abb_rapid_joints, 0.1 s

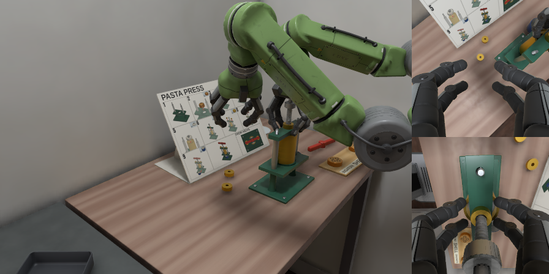R joints -33 9 77 21 51 -136 82, 504 73 186, 0 0 -100, 100 3 0, 39, tips 19 -27 146, 18 28 146, -18 28 146, -18 -28 146. L joints 23 -4 61 76 145 155 156, 543 270 259, 38 -34 -86, -67 -74 0, 38, tips 18 27 147, 18 -27 146, -18 -27 146, -18 27 146. Torso joints 736. Base. Camera 80 868 522, 63 -68 -39, -73 -68 0
T_ROB_R: MoveAbsJ [-32.5,9.3,77.4,20.5,51.4,-136.4,82.2], vmax, fine, tool0;
T_ROB_R: g_MoveTo 38.9;
T_ROB_R: Set_thumb [18.5,-27.3,146.3];
T_ROB_R: Set_index [18.4,27.6,146.1];
T_ROB_R: Set_middle [-18.4,27.6,146.1];
T_ROB_R: Set_ring [-18.4,-27.6,146.4];
T_ROB_L: MoveAbsJ [23.4,-3.5,60.6,76.3,144.9,155.3,156.3], vmax, fine, tool0;
T_ROB_L: g_MoveTo 38.4;
T_ROB_L: Set_thumb [18.4,27.3,146.8];
T_ROB_L: Set_index [18.4,-27.1,146.5];
T_ROB_L: Set_middle [-18.4,-27.1,146.5];
T_ROB_L: Set_ring [-18.4,27.1,146.5];
Set_torso [735.7];
Set_base [0.0,0.0,0.0];

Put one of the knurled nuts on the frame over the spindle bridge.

T_ROB_R: MoveAbsJ [-32.5,10.1,79.9,18.5,53.0,-138.6,83.8], vmax, fine, tool0;
T_ROB_R: g_MoveTo 39.1;
T_ROB_R: Set_thumb [18.5,-27.0,146.4];
T_ROB_R: Set_index [18.4,27.8,145.8];
T_ROB_R: Set_middle [-18.4,27.8,145.8];
T_ROB_R: Set_ring [-18.4,-27.5,146.6];
T_ROB_L: g_MoveTo 38.6;
T_ROB_L: Set_index [18.4,-27.2,147.0];
T_ROB_L: Set_middle [-18.4,-27.2,147.0];
T_ROB_L: Set_ring [-18.4,27.2,147.0];
Set_base [0.1,0.1,0.0];
